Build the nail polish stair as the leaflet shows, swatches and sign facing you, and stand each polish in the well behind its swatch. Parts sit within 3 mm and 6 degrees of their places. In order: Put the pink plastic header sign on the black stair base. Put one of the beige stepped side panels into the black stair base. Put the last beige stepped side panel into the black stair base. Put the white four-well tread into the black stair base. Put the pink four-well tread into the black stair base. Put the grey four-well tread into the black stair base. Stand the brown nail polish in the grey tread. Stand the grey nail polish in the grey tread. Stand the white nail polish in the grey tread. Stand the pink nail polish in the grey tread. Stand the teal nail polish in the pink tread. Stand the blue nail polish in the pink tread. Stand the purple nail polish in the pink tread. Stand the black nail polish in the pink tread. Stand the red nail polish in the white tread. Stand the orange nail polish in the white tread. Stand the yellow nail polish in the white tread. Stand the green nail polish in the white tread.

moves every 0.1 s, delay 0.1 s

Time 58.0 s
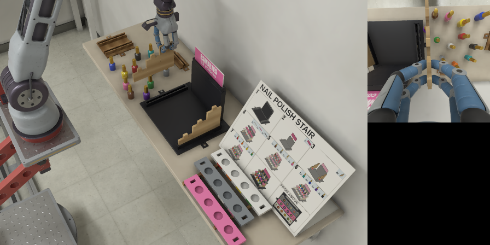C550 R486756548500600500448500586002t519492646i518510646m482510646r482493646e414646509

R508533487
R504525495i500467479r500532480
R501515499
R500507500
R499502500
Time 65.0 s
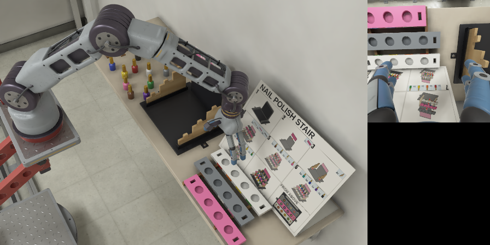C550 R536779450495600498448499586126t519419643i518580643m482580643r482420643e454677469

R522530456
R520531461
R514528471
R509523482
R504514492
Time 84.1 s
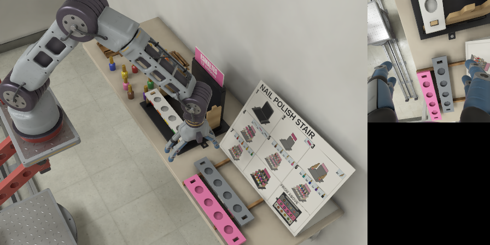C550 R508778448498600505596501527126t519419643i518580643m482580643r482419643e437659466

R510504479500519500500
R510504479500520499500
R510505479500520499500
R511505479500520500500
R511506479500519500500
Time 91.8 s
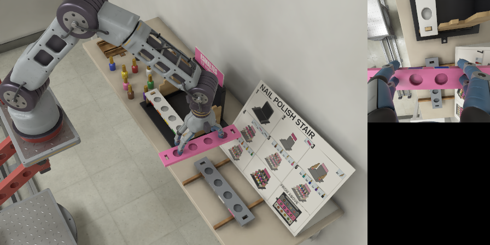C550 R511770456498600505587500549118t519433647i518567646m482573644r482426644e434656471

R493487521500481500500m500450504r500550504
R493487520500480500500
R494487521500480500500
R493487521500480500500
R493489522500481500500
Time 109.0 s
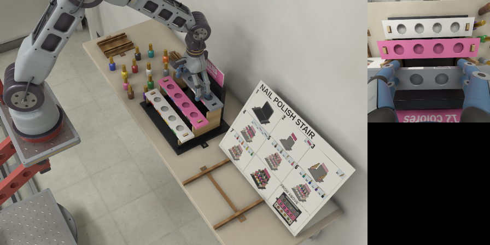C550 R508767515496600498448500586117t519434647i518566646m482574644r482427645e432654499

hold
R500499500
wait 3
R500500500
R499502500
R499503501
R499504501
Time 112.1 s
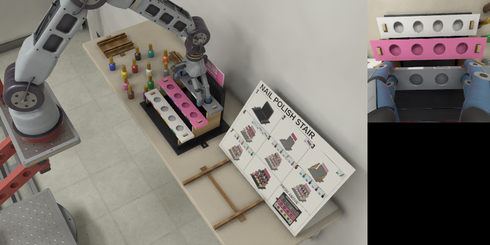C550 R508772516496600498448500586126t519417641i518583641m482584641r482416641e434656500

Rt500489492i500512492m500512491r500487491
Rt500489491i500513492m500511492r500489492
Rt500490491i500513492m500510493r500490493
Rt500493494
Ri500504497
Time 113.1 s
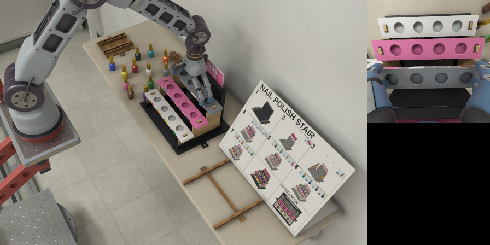C550 R508770516496600498448500586126t519410636i518591636m482590637r482410637e433655500

R487483504500498500500t500511507i500490507m500491506r500510507
R476488507500496500500t500511507i500489507m500491506r500510506
R468494509501495499500t500510505i500489506m500490506r500511505
R464500510501494499500t500508504i500488505m500489505r500512504
R463504510500494500500t500507501i500488502m500488502r500512502
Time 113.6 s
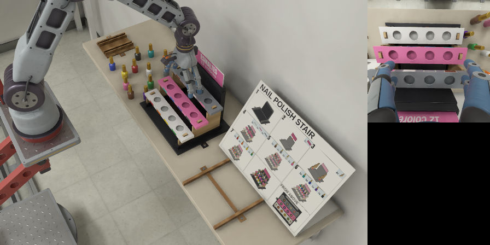C550 R496765519497600498443500582126t519426646i518575646m482576646r482426646e422648500

R463506510500494500500t500505500i500490501m500488501r500510501
R463507511501495500500t500504500i500491500m500490500r500509500
R463507511501495499500t500504500i500491500m500491500r500509500
R464509511500494500500t500506500i500490500m500490500r500510500
R464509510500494500500t500508500i500489500m500489500r500510500
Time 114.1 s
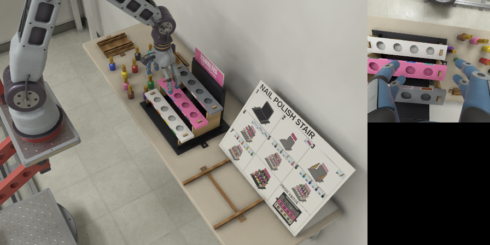C550 R477768525498600498435500576108t519435647i518559647m482559647r482442647e412643501

R464510510501494500500t500510500i500489500m500489500r500511500
R463510510501494500500t500510500i500488500m500489500r500511500
R464511510501494500500t500509500i500488500m500489500r500512500
R465511510501495500500t500508500i500488500m500488500r500512500
R465512510501495500500t500508500i500489500m500488500r500512500
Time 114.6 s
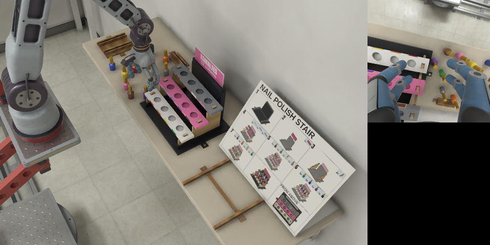C550 R459774530499600499428500569076t518450647i518541647m482542647r482459647e403640502

R466513509501494500500t500509500i500489500m500488500r500512500
R469514508501494500500t500510500i500488500m500488500r500512500
R474514507500496500500t500509500i500489500m500489500r500506500
R481515506500498500500t500510500i500495500m500495500r500505500
R488513504t500510500i500496500m500496500r500504500
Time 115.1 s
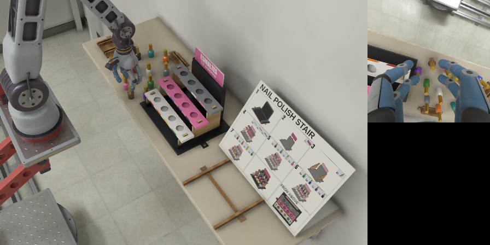C550 R445781534500600500422500563046t518464647i518526647m482526647r482472647e400640505

R495511501t500511500
R499508500t500503499i500494499m500494499r500505499
Rt500513496i500480493m500480493r500520493
R500501500t500503500i500501500m500501500r500499500
Rt500507499i500494498m500495498r500506498
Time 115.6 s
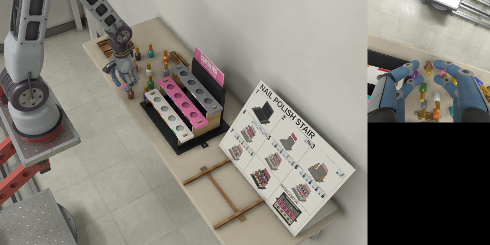C550 R444784535500600500422500563019t518479645i518513643m482513643r482486643e402641507

Rt500497502i500511503m500511503r500490503
Ri500507502
hold
hold
hold
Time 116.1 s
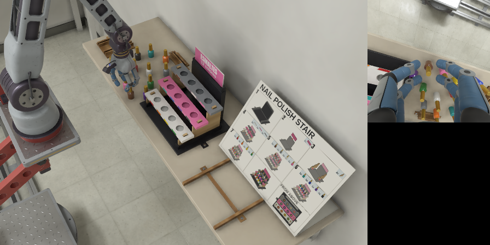C550 R444784535500600500422500563032t518476647i518524647m482524646r482477646e403641507

R501505501t500503500i500497500m500498500r500502500
R501511501500499500500t500505500i500495500m500496500r500504500
R501516501t500505500i500495500r500504500
R501517500t500505500i500495500m500496500r500504500
R501513500t500505500i500495500m500496500r500504500
R500507500t500505500i500495500m500496500r500504500
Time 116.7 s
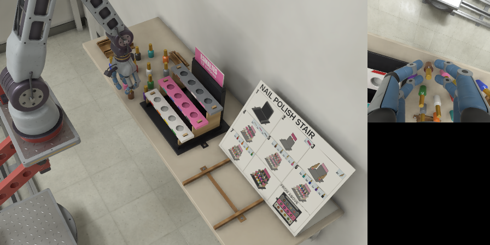C550 R444791535499600500422500562020t518483647i518518647m482519646r482481646e408644511

R499502500t500505500i500495500m500496500r500504500
R500501500t500505500i500495500m500496500r500504500
Rt500505500i500495500m500496500r500504500
Rt500505500i500495500m500496500r500504500
Rt500505500i500494500m500501500r500499500
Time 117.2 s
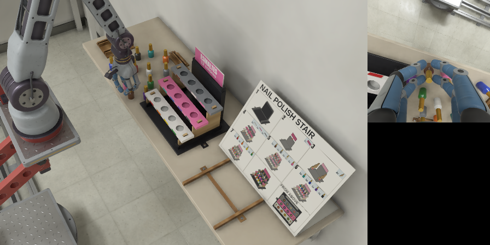C550 R444792535500600500422500562004t518491647i518511647m482514647r482486647e409644511

Rt500505500i500494500m500501500r500499500
Rt500502499i500497499m500496499r500504499
Rt500506496i500491495m500488496r500512496
Rt500504498i500494497m500492498r500508498
Ri500495498r500507498
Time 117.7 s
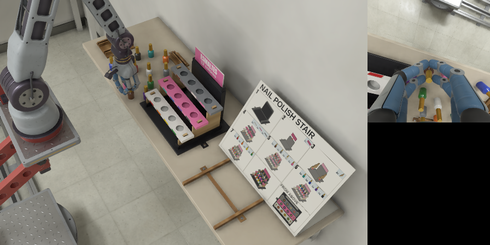C550 R444792535500600500422500562000t518494646i518506646m482513646r482487647e409644511

Rt500503499
R500497500
R500492500
R502481500500502500500i500496498
R505469500500504500500
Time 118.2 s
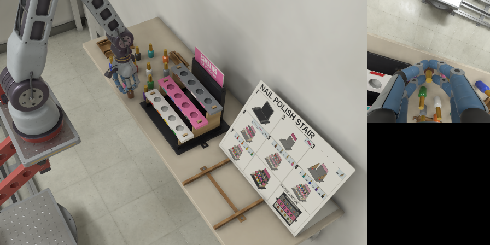C550 R444788535499600500422500563000t518494646i518507647m482513647r482487647e406643509

R512458500500506500500
R521453500500507500500t500502499
R532454500500508500500
R540459500500509500500
R547466500500509500500
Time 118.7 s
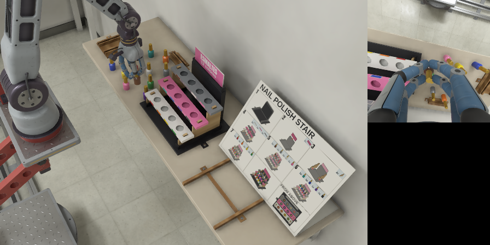C550 R457766535500600500431500572000t518494646i518507646m482513647r482487647e397638501

R550471499500508500500
R553475499500508500500
R554476499500509500500
R554480500499509500500
R552483499499508500500
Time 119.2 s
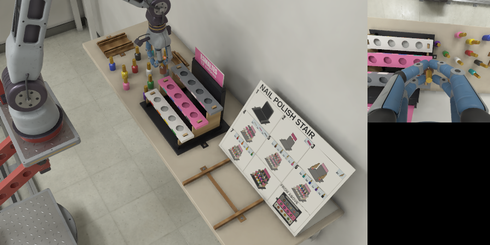C550 R483753534499600500443499582000t518494646i518507646m482513647r482487647e408642502

R544492499500506500500
R531501499
R517508500500502499500
R507507501
hold
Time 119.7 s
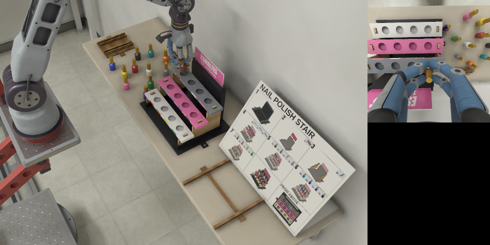C550 R497753534499600500448500585000t518494646i518507646m482513647r482487647e418647504

R499501500
hold
R500500500
hold
hold
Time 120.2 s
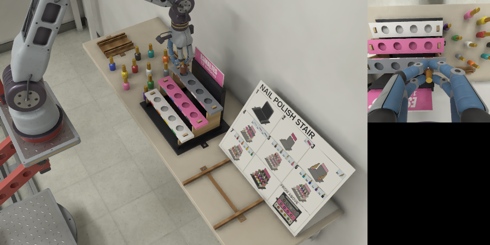C550 R497753534500600500448500585000t518494646i518507646m482513647r482487647e418647504

hold
R500504501
R501508501
R501511501
R500511500
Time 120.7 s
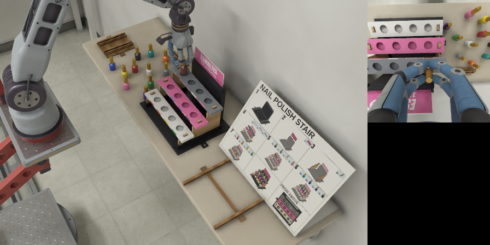C550 R497756534500600500448500585000t518494646i518507646m482513647r482487647e420647504

R500509500
R500505500
R500502500
hold
hold
hold
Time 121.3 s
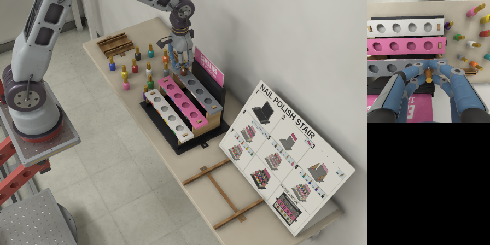C550 R497759534500600500448500585000t518494646i518507646m482513647r482487647e421648505

hold
R500499500t500500499i500499499m500495498r500505498
Rt500492500i500507500m500501499r500499499
R500499500t500484500i500515500m500508499r500492499
Rt500483501i500517501m500510500r500490500
Rt500489500m500509500r500491500
Ri500506500
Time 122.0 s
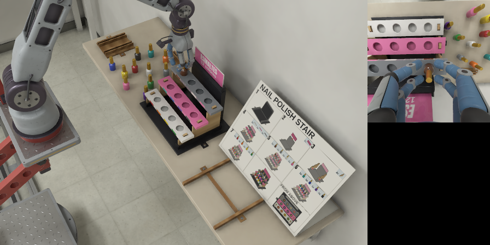C550 R497758534500600500448500585030t518477647i518523647m482522646r482478646e420648505

Rm500502500r500498500
R500497500
R500491500
R498482503
R495473509
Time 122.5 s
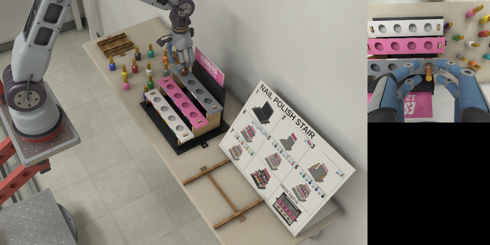C550 R497755534500600500448500585033t518475646i518524647m482524646r482476646e419647504

R489481520
R483503532
R478526540t500501500
R477536541
R478538539i500499500
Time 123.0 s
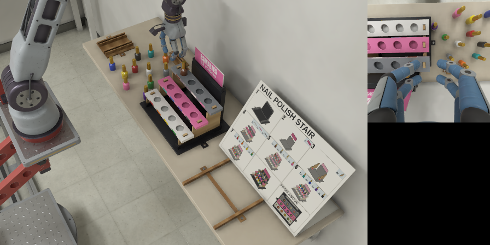C550 R488758550500600500448500585033t518476646i518525647m482524646r482476646e417647511

R478540538
R479540536
R481541533
R486537526
R491531516
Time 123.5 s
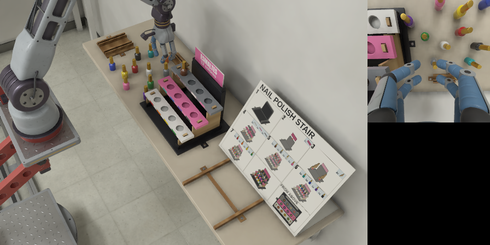C550 R479778567500600500448500585031t518476646i518524647m482524646r482476646e421654524

R496522507
R498512502
R500505500
hold
hold
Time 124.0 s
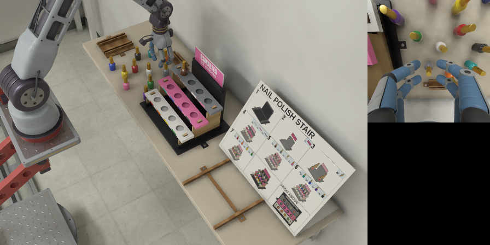C550 R478784569500600500448500585031t518476646i518524647m482524646r482476646e423657526

hold
R500505500t500501500i500498500m500499500r500501500
R501510501t500504500i500495500m500496500r500504500
R501516501t500504500
R501517501t500504500i500495500m500496500r500504500
R500513500t500504500i500495500m500496500r500504500
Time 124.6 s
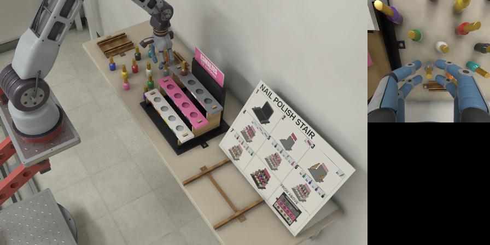C550 R478789569500600500448500585024t518480646i518520647m482521646r482479646e426660528

R500507500t500504500i500495500m500496500r500504500
Rt500504500i500495500m500496500r500504500
Rt500504500i500495500m500496500r500504500
Rt500504500i500495500m500496500r500504500
Rt500504500i500495500m500496500r500504500
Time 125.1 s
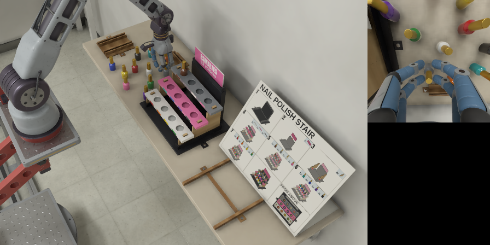C550 R478792569500600500448500585010t518486646i518512647m482515646r482485646e426661529

Rt500504500i500495500m500496500r500502500
Rt500504500i500495500m500501500r500499500
Rt500504500i500495500m500501500
Rt500504501
Rt500502500i500499499m500499499r500501499
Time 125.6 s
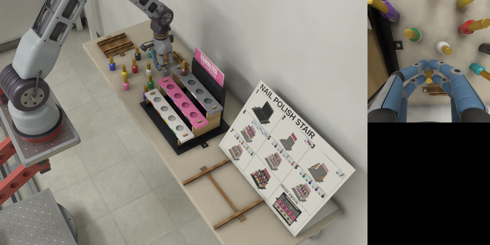C550 R478792569500600500448500585000t518492647i518506647m482515647r482485647e426661529

Rt500504498i500493497m500492498r500508498
hold
hold
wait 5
R500495500
R500487499
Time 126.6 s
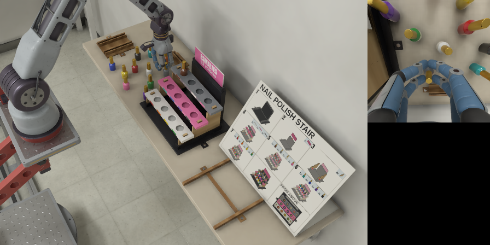C550 R478791569500600500448500585000t518493646i518505647m482513647r482486647e426660529

R499474497t500503499
R498465493
R495458483i500495498
R492458471
R489464459t500503498
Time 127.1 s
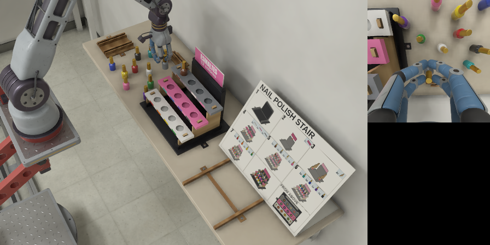C550 R476774563500600500448500585000t518493647i518505647m482513647r482486647e417651520

R488472453
R487477450
R488477449
R498476451t500502499
R512474455
